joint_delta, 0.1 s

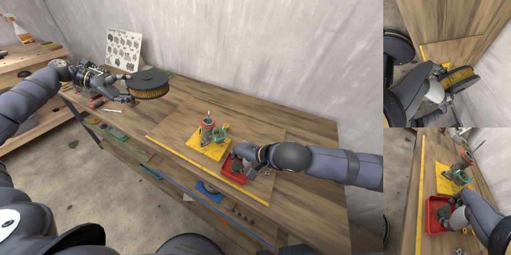R joints 87 50 -103 130 50 -53 52, 431 -87 52, 0 0 -100, 75 66 0, 21, tips 15 22 124, 15 71 125, 7 45 63, -10 43 56, -22 41 51. L joints 61 73 -51 77 139 -77 107, 565 366 256, 33 -93 17, -6 16 99, 42, tips 15 -19 124, 21 -76 125, 4 -76 125, -13 -75 122, -28 -72 109. Torso joints 645. Base. Camera 129 20 537, 67 17 -72, 24 -97 0

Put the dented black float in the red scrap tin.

R500501500501499500500499t500499500i500501500m500499501r500500500l501499501 L498501501501505502498485t498478495i500513498m501509497r500503500l501501500
